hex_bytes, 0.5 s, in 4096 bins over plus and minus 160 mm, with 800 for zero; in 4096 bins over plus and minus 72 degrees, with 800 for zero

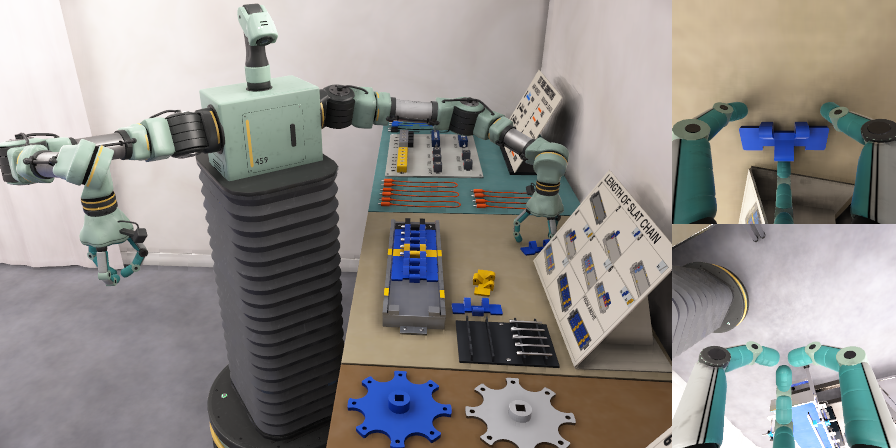R -450 593 960, 0 100 0, -85 0 -53, 12, tips 0 -14 132, 12 7 132, -12 7 133. L 535 793 1407, 0 100 1, 78 0 63, 92, tips 0 54 146, 47 -27 146, -46 -27 146. Base. Camera 807, -2 45 89, 100 4 0

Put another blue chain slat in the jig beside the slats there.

800800800800800800EA48008008008008008008008008008008008008008008007908007B88007B582280083D824800800800800
